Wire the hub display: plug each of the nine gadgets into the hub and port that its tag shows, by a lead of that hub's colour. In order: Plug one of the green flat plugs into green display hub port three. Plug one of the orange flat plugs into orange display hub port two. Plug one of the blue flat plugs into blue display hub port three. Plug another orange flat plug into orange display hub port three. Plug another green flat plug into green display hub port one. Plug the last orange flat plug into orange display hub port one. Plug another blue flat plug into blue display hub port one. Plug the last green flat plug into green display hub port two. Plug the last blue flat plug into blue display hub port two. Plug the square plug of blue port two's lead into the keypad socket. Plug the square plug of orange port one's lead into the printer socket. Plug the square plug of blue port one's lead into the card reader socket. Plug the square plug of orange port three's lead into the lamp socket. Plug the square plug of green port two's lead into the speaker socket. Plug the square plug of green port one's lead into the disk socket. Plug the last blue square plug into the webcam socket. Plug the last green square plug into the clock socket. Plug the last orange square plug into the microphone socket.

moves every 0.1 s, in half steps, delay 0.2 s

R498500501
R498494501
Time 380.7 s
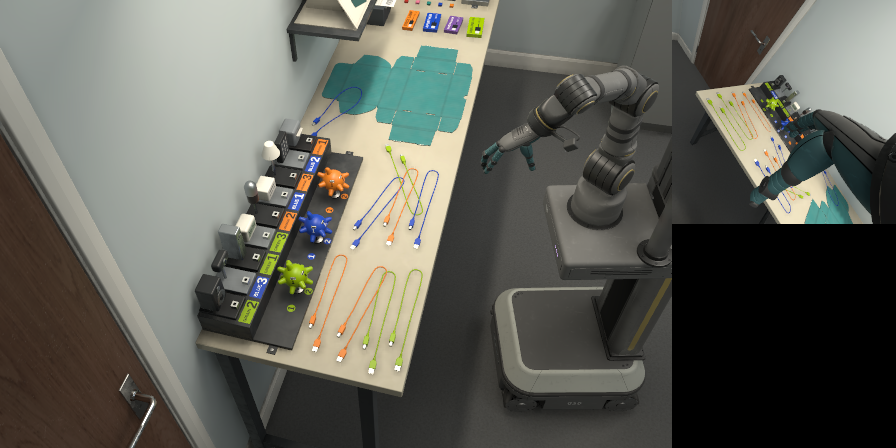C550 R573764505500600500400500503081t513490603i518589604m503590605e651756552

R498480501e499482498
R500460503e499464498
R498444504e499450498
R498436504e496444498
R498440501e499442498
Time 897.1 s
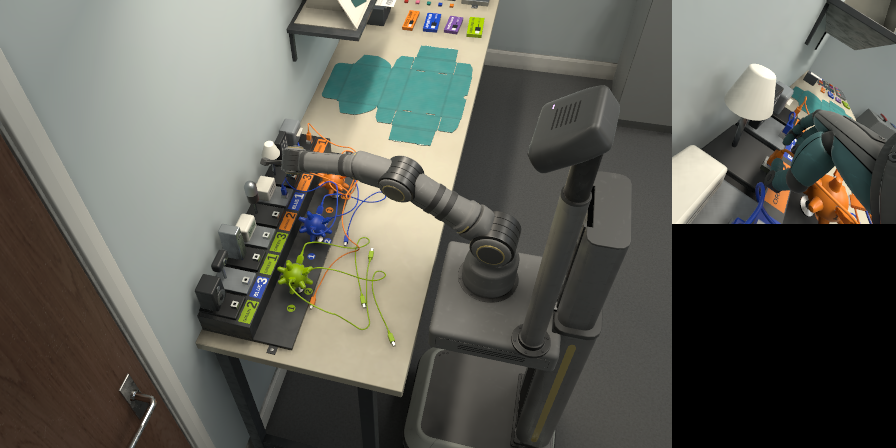C550 R442838589474595518529490595013t514521590i514555591m506536562e515779516

Ri500501500m499501501
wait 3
R500502500
R500504500
hold
hold
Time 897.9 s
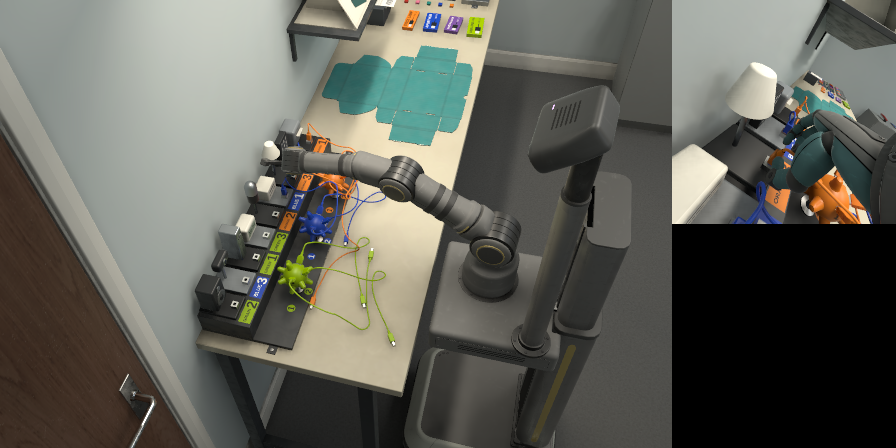C550 R442839589474595518529490595012t514522590i514557591m505537563e515779516

hold
Rt501504500i501495500
hold
Ri500495500
Rt500502500i500495500
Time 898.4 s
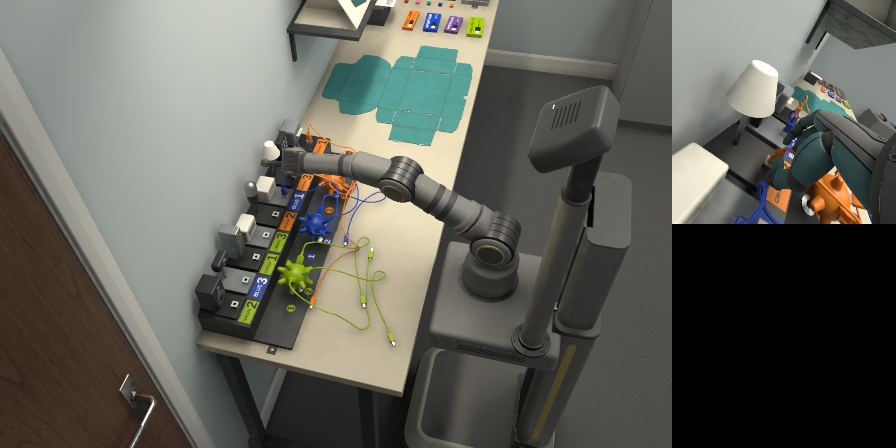C550 R442839589474595518529490595011t514523590i515556591m505537563e515779516

Rt500502500i500495500
Ri501495500
Rt500502500i501495500
Rt500503500i501495500
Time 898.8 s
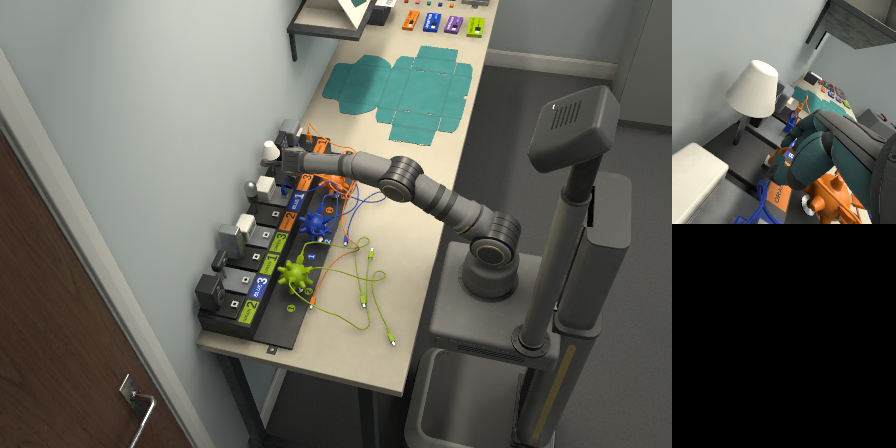C550 R442839589474595518529490595004t515527590i515550592m505537563e515779516

Rt500503500i500497500
Rt500504500i500501499
Rt501508495i502491494m501500499
Rt503517488i504482486m501500497
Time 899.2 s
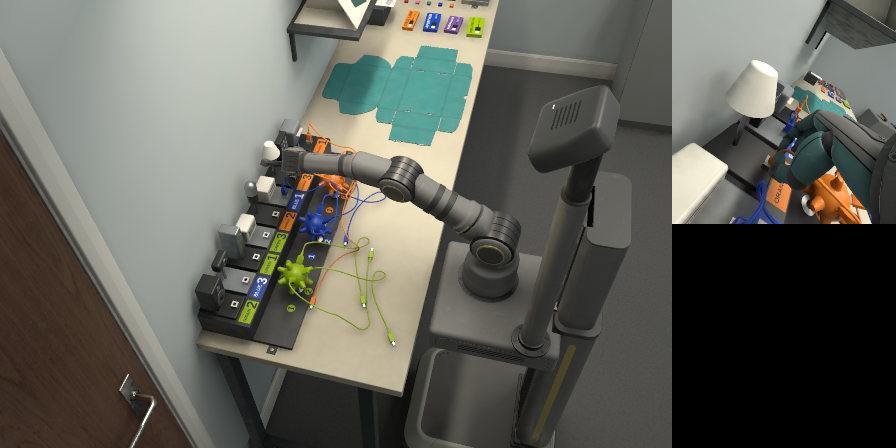C550 R442839589474595518529490595000t515529591i516546592m505537563e515779516

Rt504524481i506476479
Rt504523483i506477481m500500497
R500502500497500500500t503520487i505480485m500500497
R500502503493500497500t503517490i504483488
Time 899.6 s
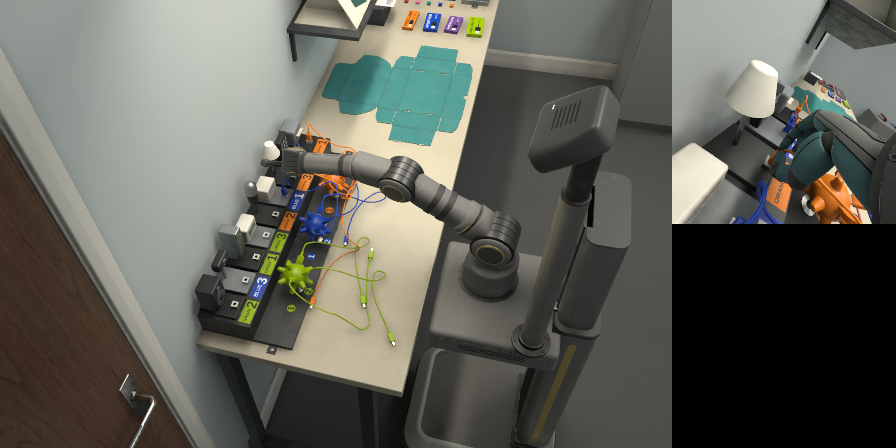C550 R442839589474595518529490595000t515530590i516546592m506537560e515779516

R499504506489500495500t502516490m500500497
R497506507486502495500t503518488i505481486
R497508507486502495500t503521486i505479484m500500497
R499510506486502495500t504523483i506478481
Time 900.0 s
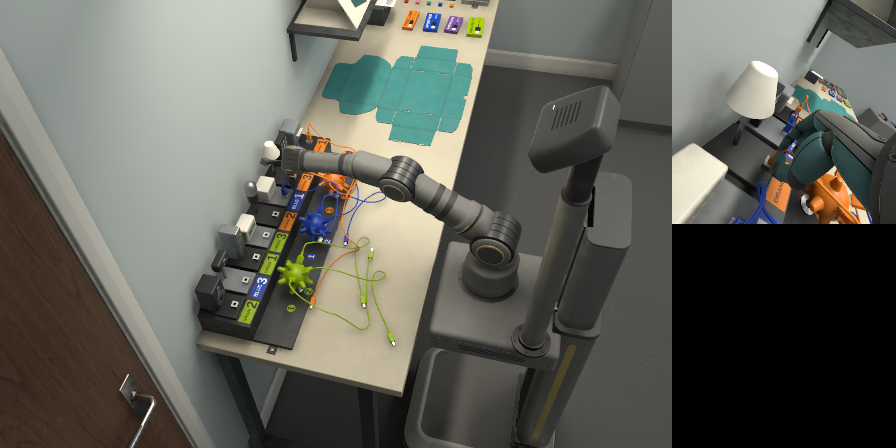C550 R442839589475595516529492596000t514530591i516546592m506537557e515780517

R501514504t504525481i506476479m500500498
R500518503493500497500t504526480i506476478m500500498
R500522503m500501498
R498528501
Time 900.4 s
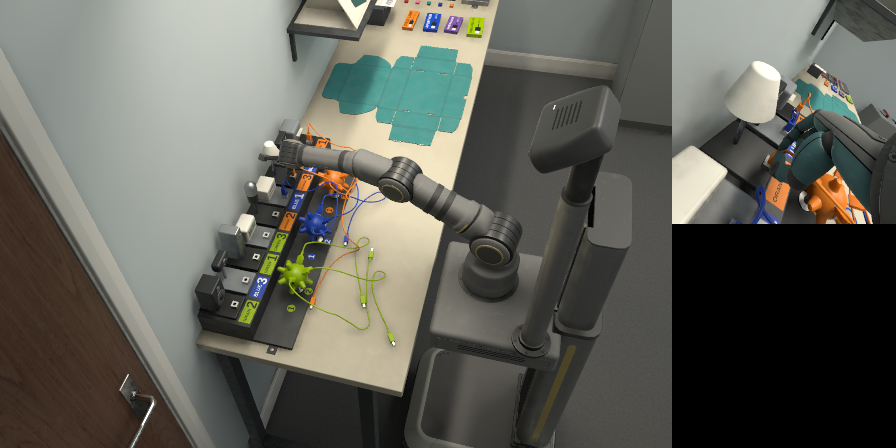C550 R442839589477597510529498596000t515530591i516545592m506537554e515784520

R500532503
R498534501
R498536501
R498538501
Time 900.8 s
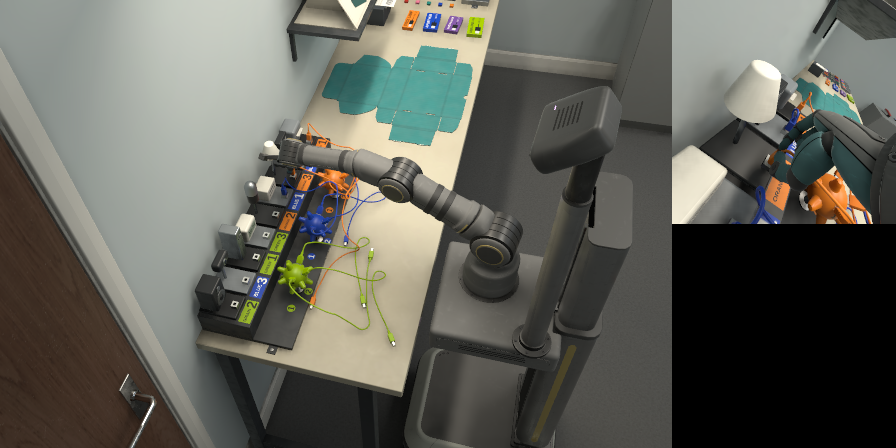C550 R442839589476597509529498596000t515530591i516546592m506538552e515784520

R500538503
R500534503
hold
hold
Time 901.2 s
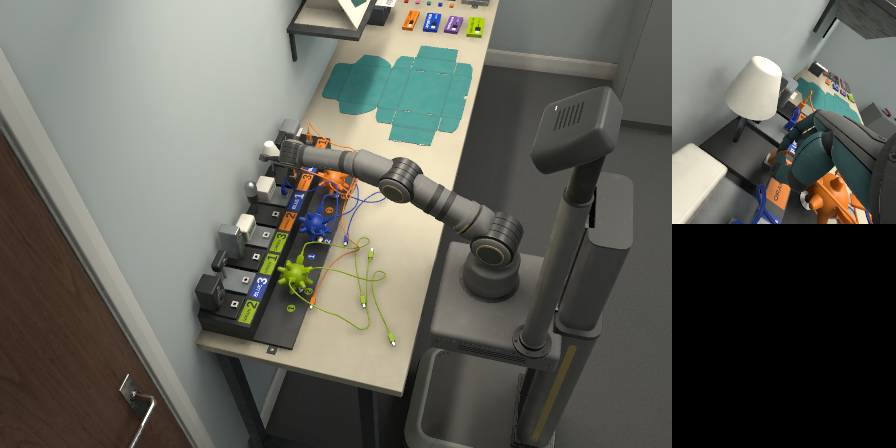C550 R442840589476597509529498596000t514529591i516545591m506538552e515785520

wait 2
R498518501
R500510500i505477481
R500508500t503520488i503484488m500499502
Rt501504496i500500497m500499505
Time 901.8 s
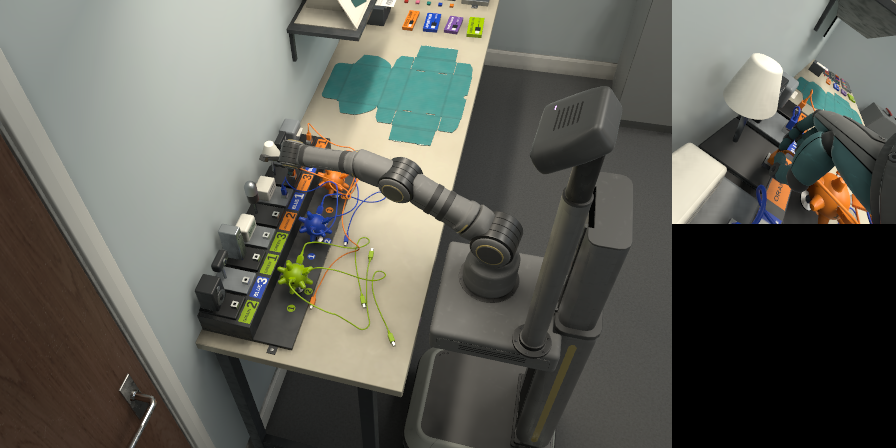C550 R443841590476597508529499596000t514529591i516545591m506538552e515785520

Rt500493500i498513500m500498507
Rt500490500i498515501m500500506
Rt500488502i498514502m499500507
Rt500491501i499505500
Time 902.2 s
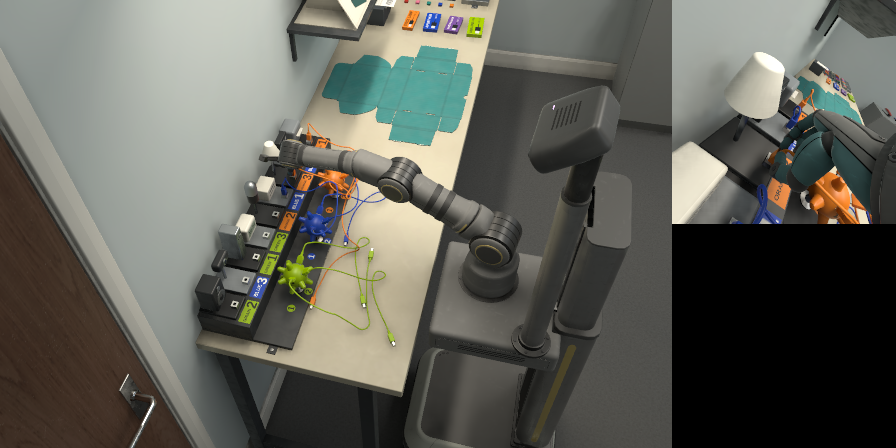C550 R442841589477597508529499596001t514529589i516548590m506537557e515785520

Rt500498500i500501500m500500502
R502494503i500499500
R507468507
R517436510t500501500
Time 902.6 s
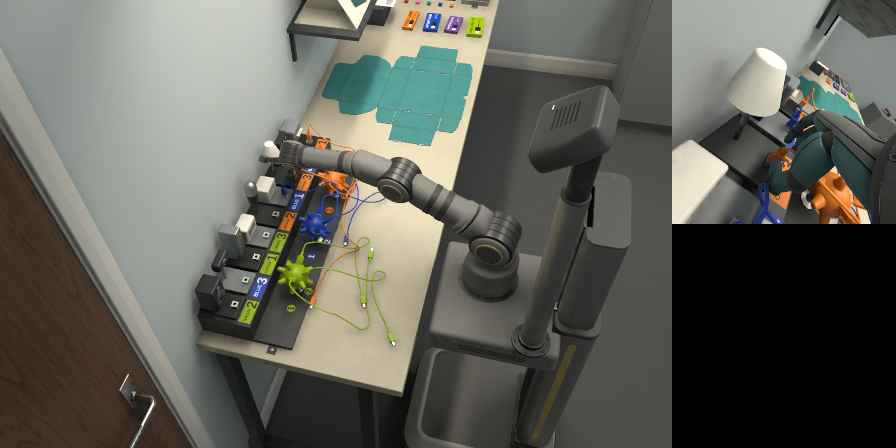C550 R443842589477597508529499596018t514518590i514560591m505537563e515785520

R533396498500498500500
R547370480500494500500
R554376456502476496500
R555398433503454493500
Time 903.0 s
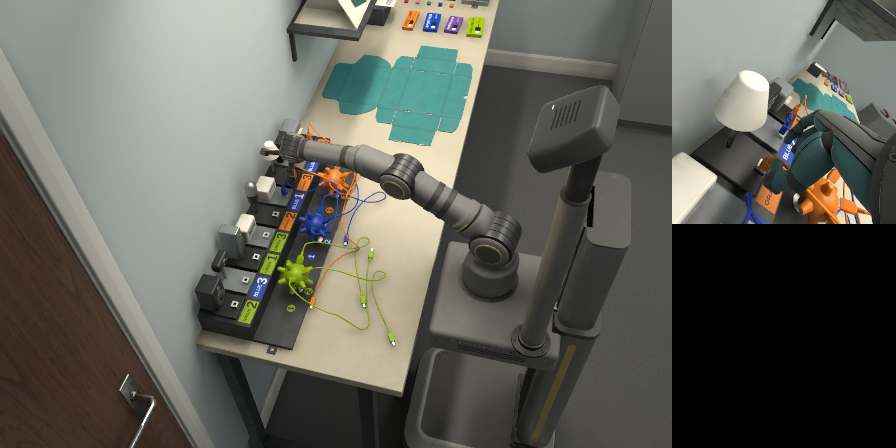C550 R445834590477597508529499596017t514519590i514559591m505537563e517780520

R551428411506430491500
R547448394506414491500
R542466388506404491500
R537478391506404491500
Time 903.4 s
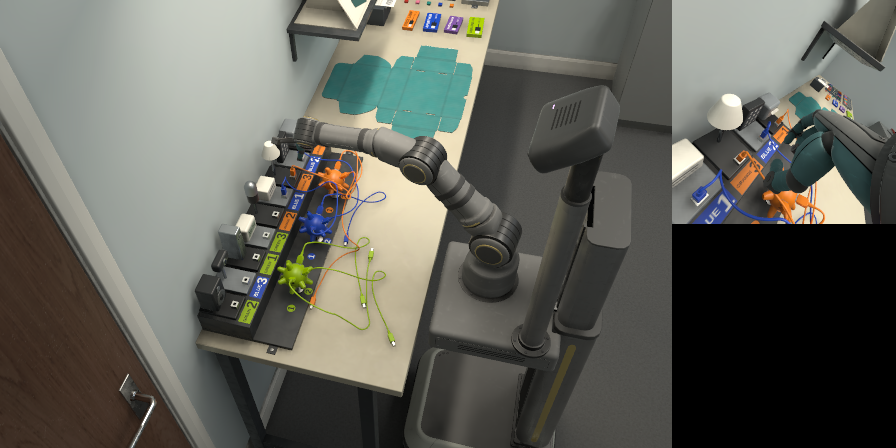C550 R452817582478597505510497599016t514519590i514559591m505537563e529761513

R529488404504410492500
R523494419504420495500
R518496433502430496500
R513498443500438497500
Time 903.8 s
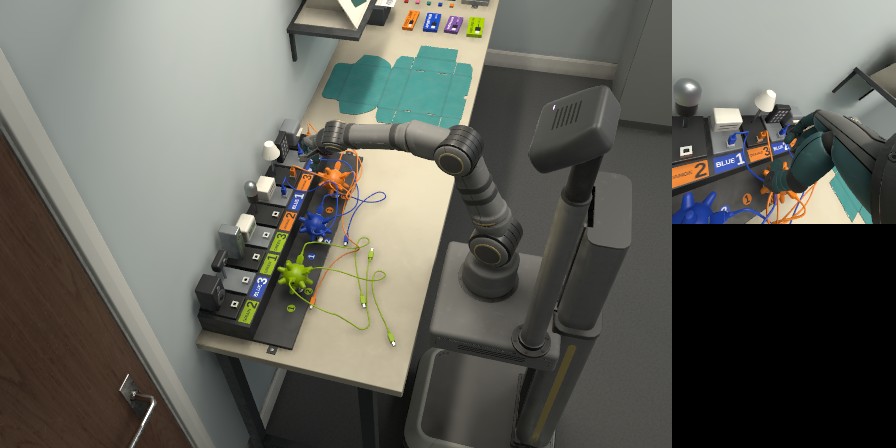C550 R459812564482598498460494591016t514519590i514559591m505537563e547749506

R511498450499444498500
R511500455500448500500
R510500456500448500500
R511500457500448500500
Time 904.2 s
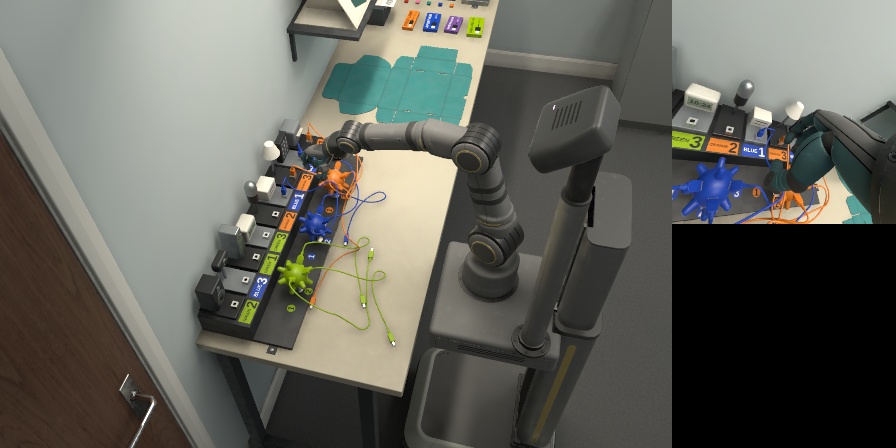C550 R461812554485599493430495571016t514519590i514559591m505537563e554746503

R508500457498448501500
R510500456500446503500
R510500453498442504500
R511500447498434504500
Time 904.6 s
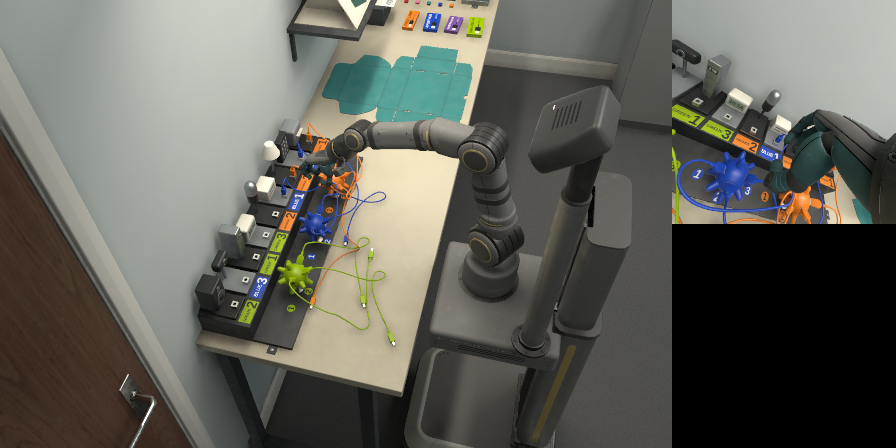C550 R463812547488599489413495550016t514519590i514559591m505537563e557745503

R514502441496424505500
R515504432496416508500
R516506427495406511500
R518506423494398512500e486512545
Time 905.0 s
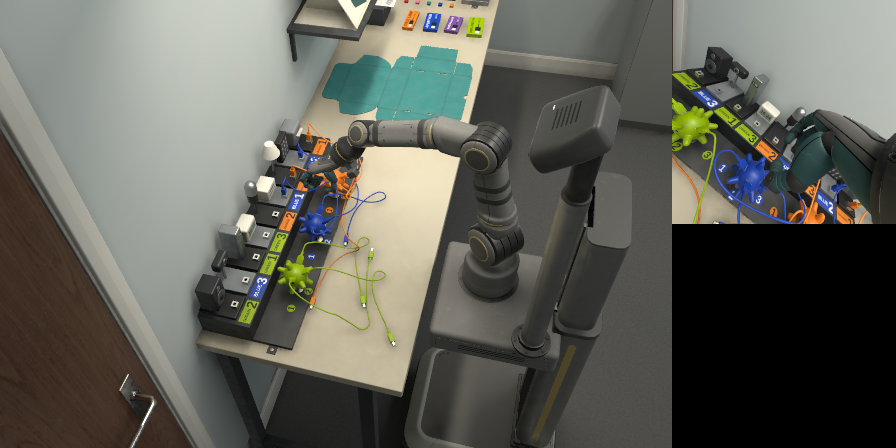C550 R465812539491598485402493518016t514519590i514559591m505537563e558745503

R518510420492394516500
R520512419490392517500
R520514419488392521500
R520514419488392521500
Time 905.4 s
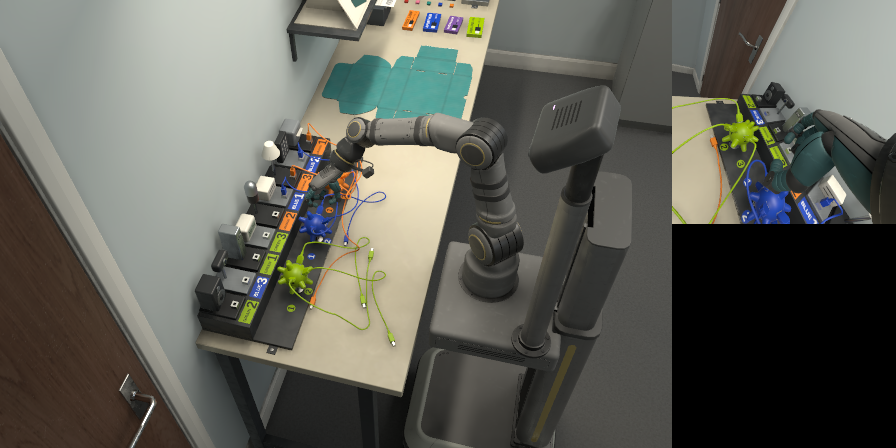C550 R468813526495598478406488467016t514519590i514559591m505537563e556746508

R520516419486394522500
R520516419485394523500
R521518420484396526500
R522520418483396527500
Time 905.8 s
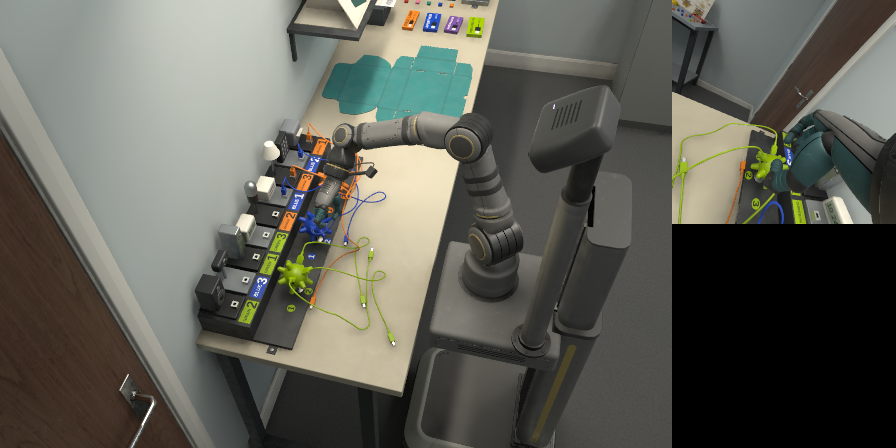C550 R471815513499596471442476422016t514519590i514559591m505537563e551751518

R522520418481398531500
R523520416479398532500
R525520415479400535500
R525522412479400535500
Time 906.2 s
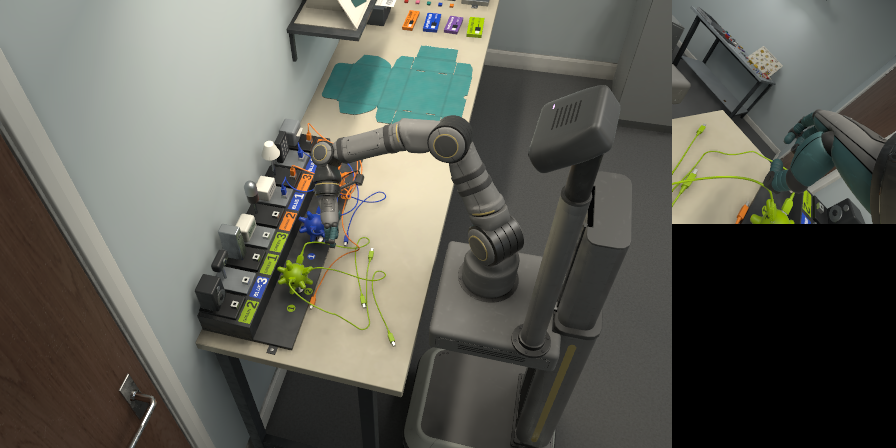C550 R475818500504593464497464407016t514519590i514559591m505537563e542758524

R529522410478402538500
R531524410477402539500
R537526409476404542500
R543528407475404543500
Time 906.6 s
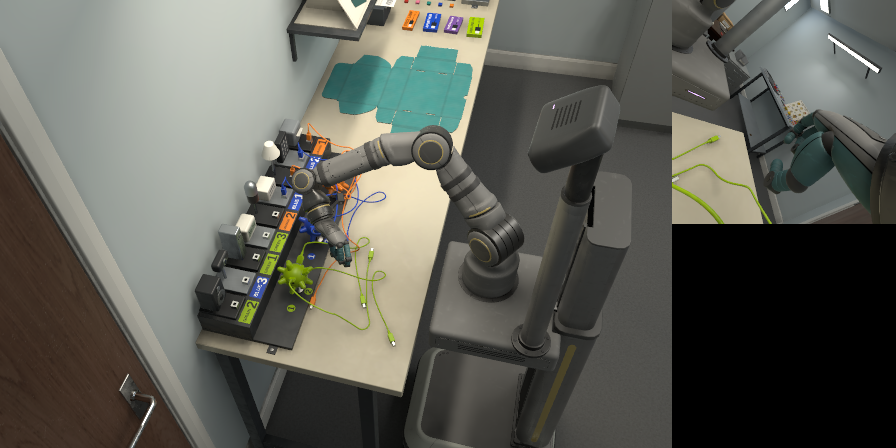C550 R479822486508590456552459425016t514519590i514559591m505537563e532765525

R551532404474406546500
R558534399472406547500e471514474
R567540392471408548500e471528491
R579542384471412548500e468546506
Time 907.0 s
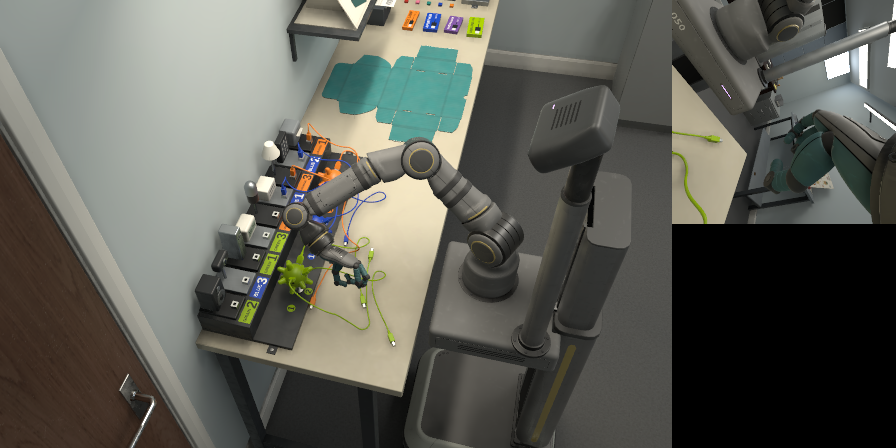C550 R485826471512586450589469468016t514519590i514559591m505537563e526769521

R590546375475430540500e462562513
R601546367481454529500e460564502
R614544368489476515500e464546484
R624542371493490507500
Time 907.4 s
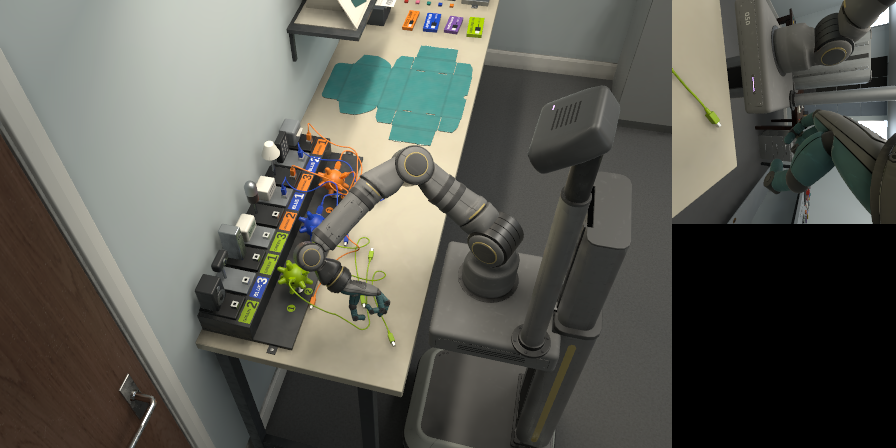C550 R496833453517582445598492517016t514519590i514559591m505537563e521774520

R628536387
R622530406
R603522428
R580514447
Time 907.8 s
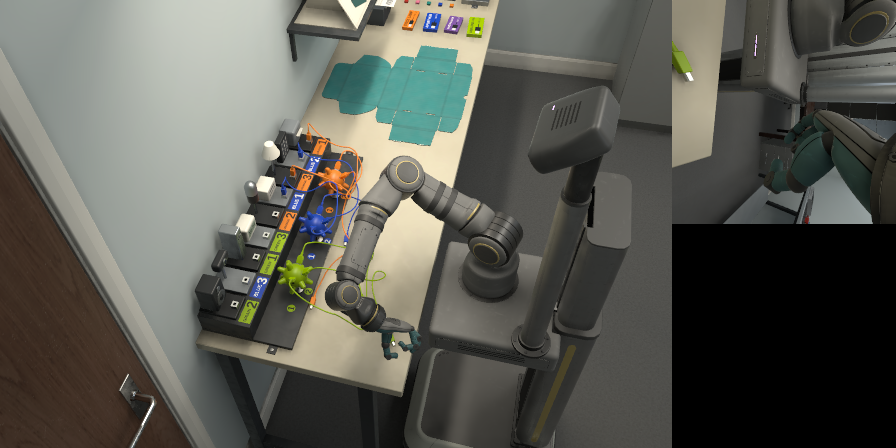C550 R514840432517580443596500529016t514519590i514559591m505537563e515780517

R552508467
R531504482
R517502493
hold
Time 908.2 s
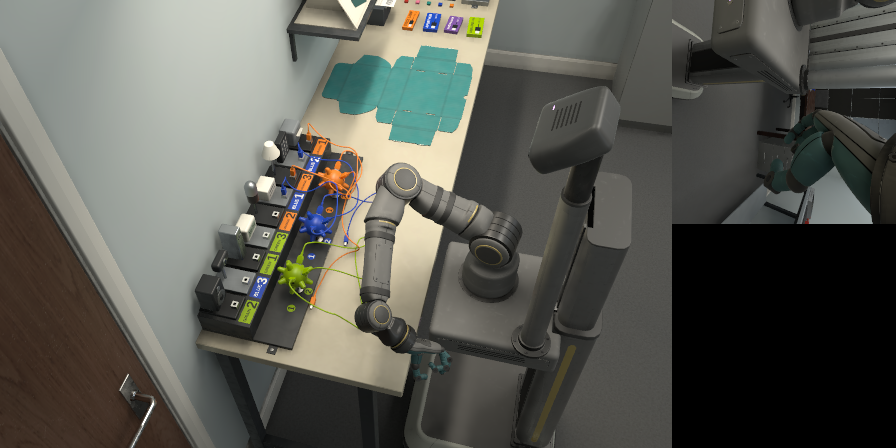C550 R529843421517580442596500529016t514519590i514559591m505537563e513780511

hold
hold
hold
hold
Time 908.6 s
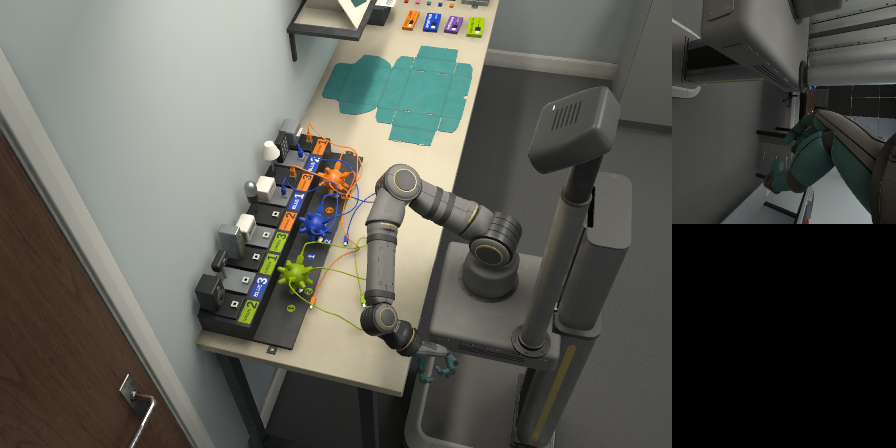C550 R531843420517580442596500528016t514519590i514559591m505537563e513780510

hold
R500500503
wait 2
R500498503t500500501i500501502
Rt501495507i499507508
Rt500485513i498518513
Rt501477512i499523510
Rt499476506i500519504
Rt498484500i501511499
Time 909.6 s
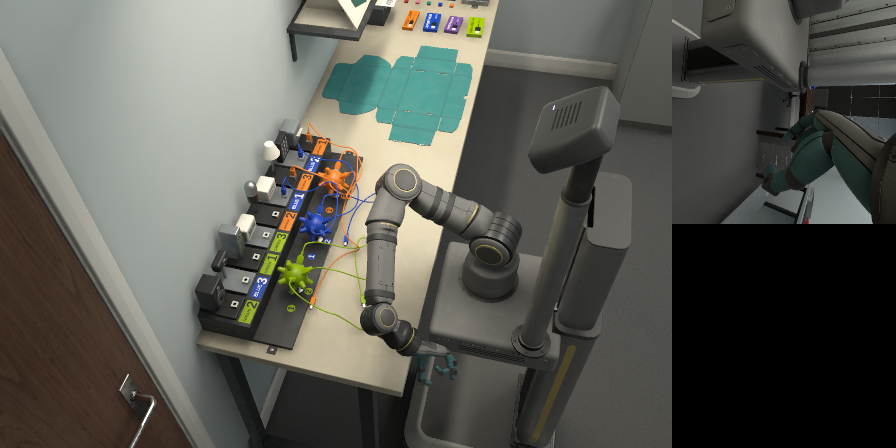C550 R531843420517580442596500528033t515510601i512573603m505537563e513780510

hold
hold
hold
hold
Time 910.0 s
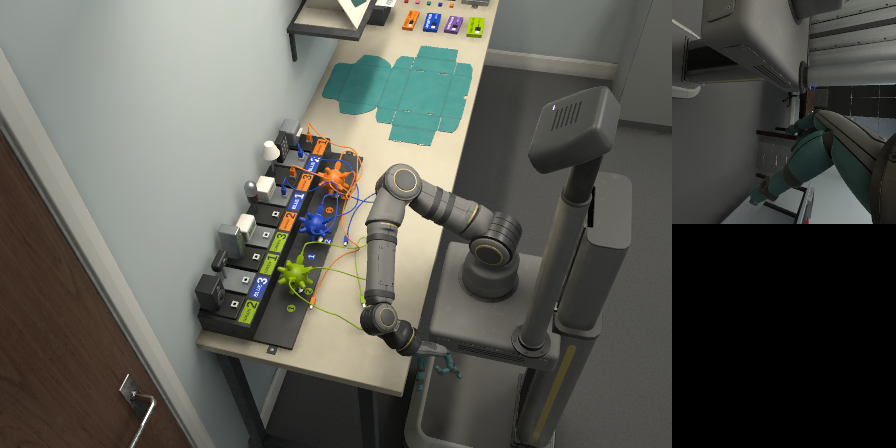C550 R531843420517580442596500528059t513490603i513586605m505537563e513780510

B502498500
B509491500
B519482500
B529472500
B536464501
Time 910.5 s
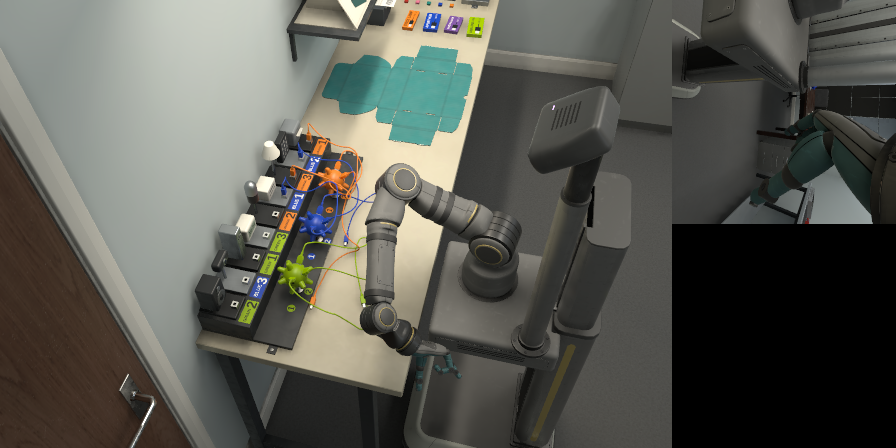C550 R530843421517580443596500528059t513490603i513585605m505537563e512780512

B541459501
B544457500
B544458500
R498500501 B540462500
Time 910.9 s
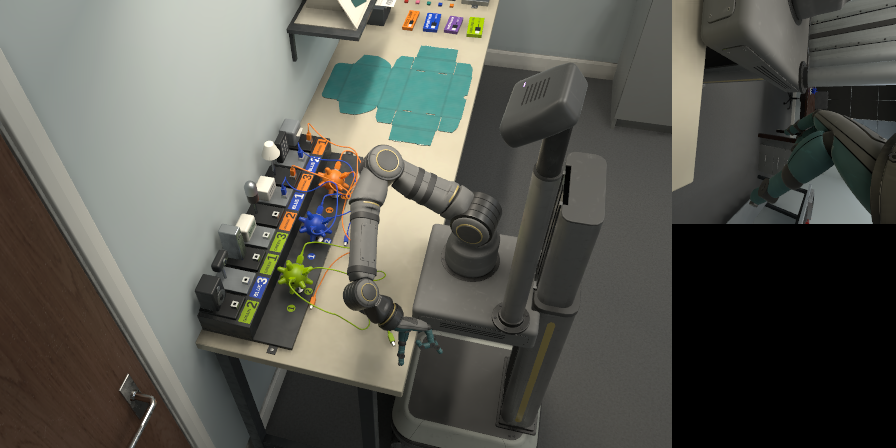C550 R520843439517580442596500528059t513490603i513585605m505537563e503779530

B533468501
B525476500
B515485500
hold
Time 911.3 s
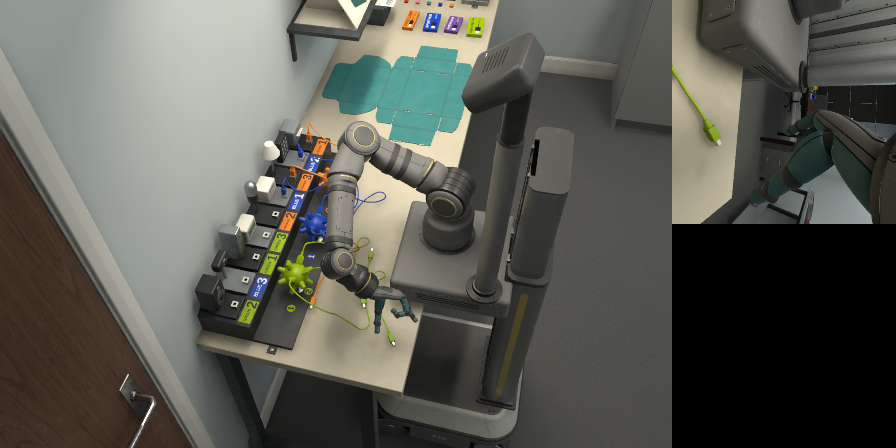C550 R508843460517580442596500528059t513490603i513585605m505537563e491780550

hold
hold
hold
hold
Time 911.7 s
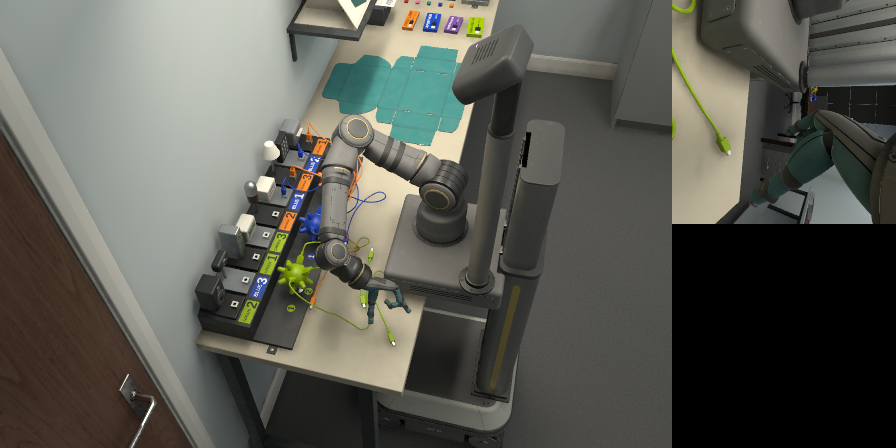C550 R506843464517580442596500528059t513490603i513585605m505537563e488780555

hold
hold
R500512503t500505501i500499500
R498528504t500512501i500493500
R499550506500502500500t500516501i500489500
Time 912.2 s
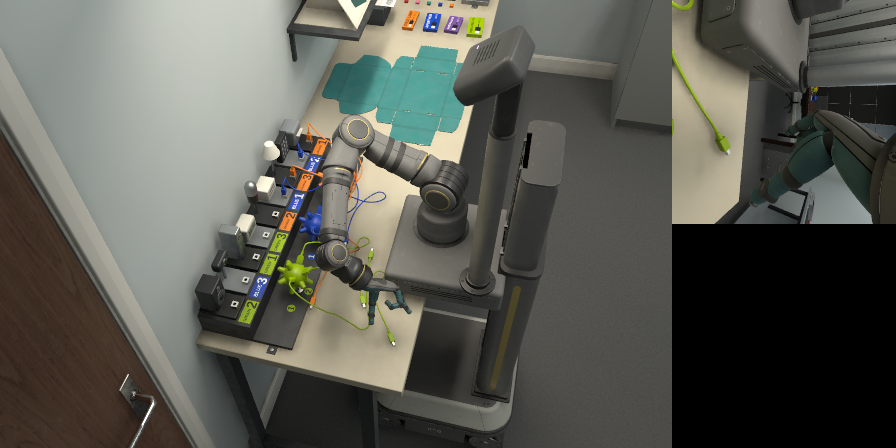C550 R506843464517580442596500528059t513490603i513585605m505537563e488780554

R497564507t500514500
R499562506t500513500i500491499
R499550506498502501500t500513500i500489500
R498532504t500512500i500488500
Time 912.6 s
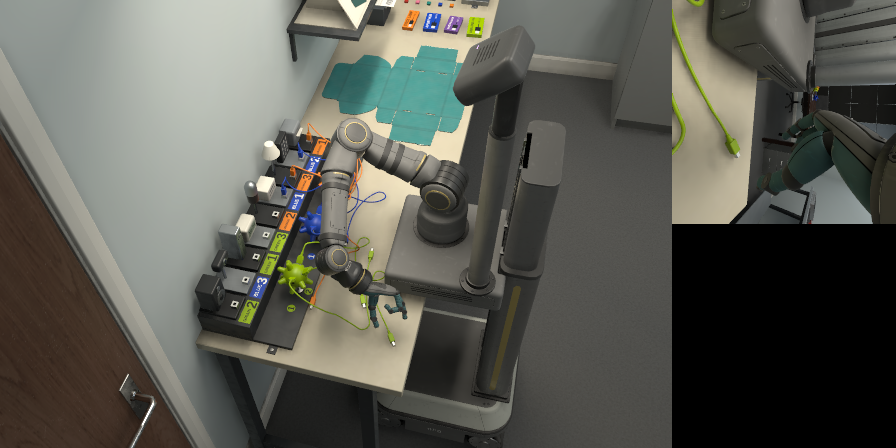C550 R506850465517580442596500528038t513505604i513574606m505537563e487782554

Rt500502500i500496500
Rt502517496i502482496m500500498
Rt500501500i500496500m500500499
Rt500501501
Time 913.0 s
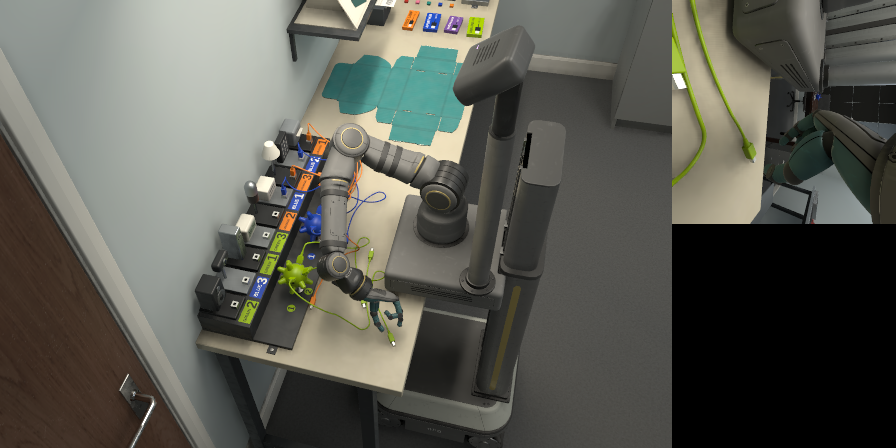C550 R505856465516580442596500527020t513517604i513562605m505537563e485785554

Rt501511497i501489497m500500499
Rt499499500i499502500m500500501
Rt499497501i499504501
Rt499493502
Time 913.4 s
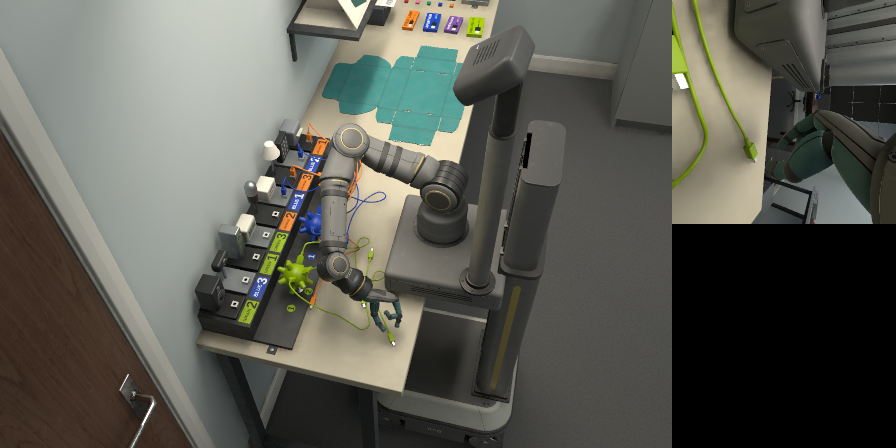C550 R505856465516580442596500527010t513524604i514554605m505537561e485785554

hold
R500502503
R498522501
R497544502500498497500
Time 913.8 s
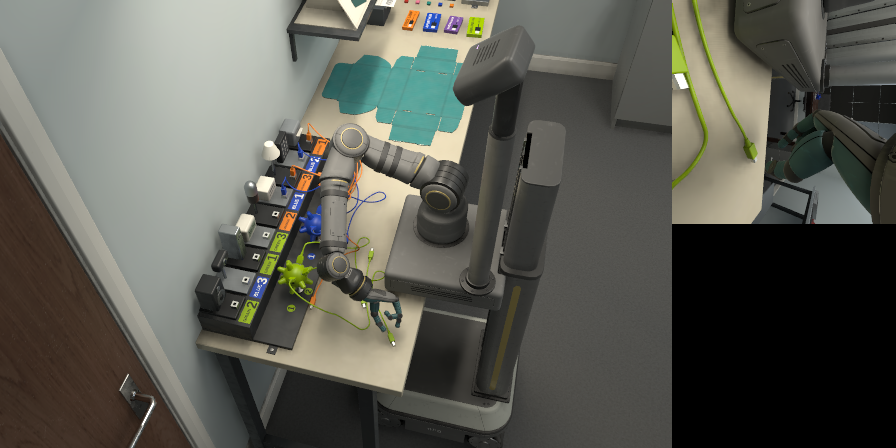C550 R505856465516580442596500527014t513521605i513558606m506537563e485785554

R497554502
R497550502
R497538502
R500528503
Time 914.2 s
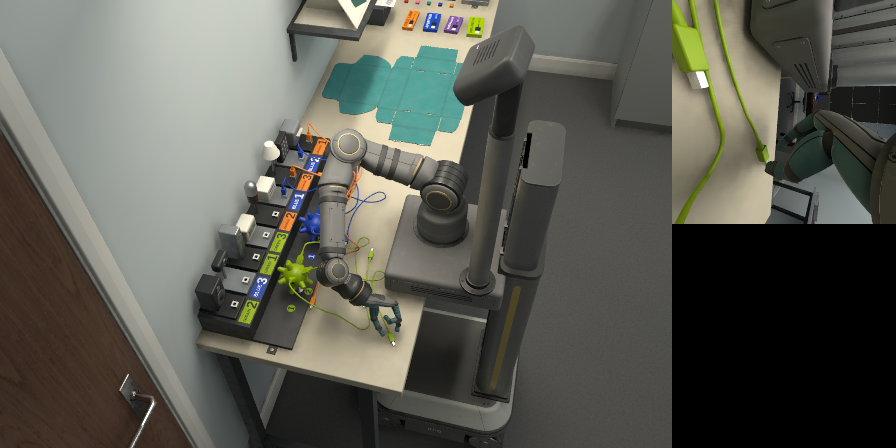C550 R505863465517580442596499528014t512521605i513558606m506537563e484788552

hold
R501508502t500504500i500496500
Rt500507500i500494500
Ri500494500
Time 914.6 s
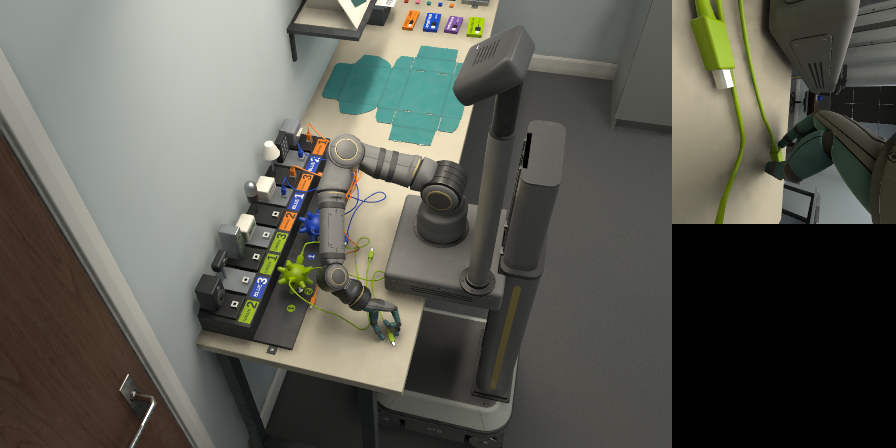C550 R505867465517580442596499528014t512521605i513558606m506537563e483791551

Rt501506500i501493500
Rt501505500i501493500
Rt501505500i501493500
Rt501503499i501494498
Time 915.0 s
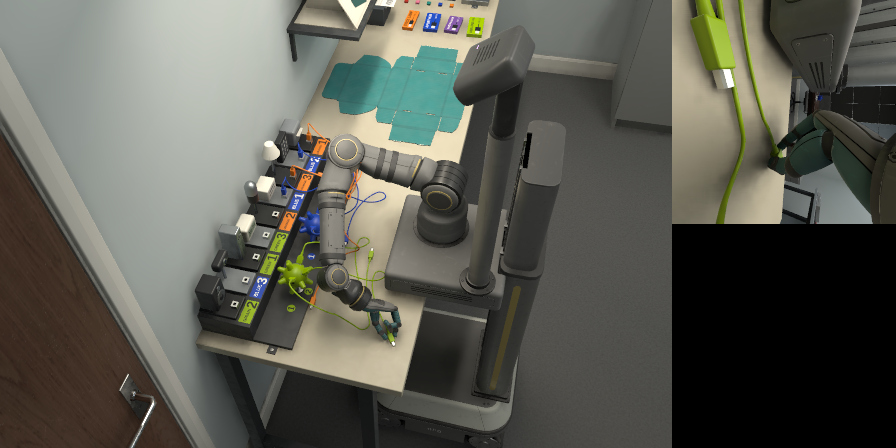C550 R505867465517580442596499528004t512528605i513552606m506537563e483791551

R498502501t501510496i502488495m500500498
Rt502516493i503482492m500500497
Rt502519492i503482492
R498500501t502518493m500500497
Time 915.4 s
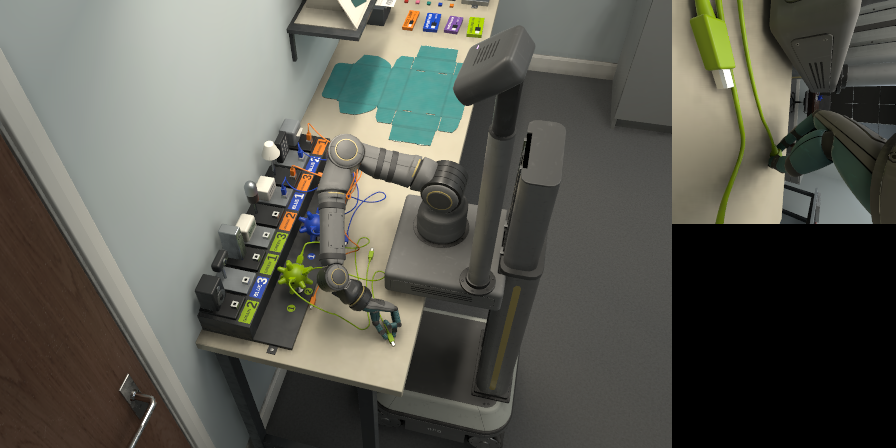C550 R505867465518580442596499528002t512529605i513549606m506537562e483791551

R498496501
R498490501t502517494m500500497
R498478501
R501466502t501512496i502487495m500500497
